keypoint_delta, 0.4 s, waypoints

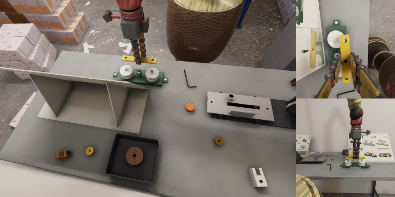R -70 466 456, 0 100 1, 18 -1 98, 24. Camera 567, -6 87 49, 100 7 0

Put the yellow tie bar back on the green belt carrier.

R494516474505499521496500475
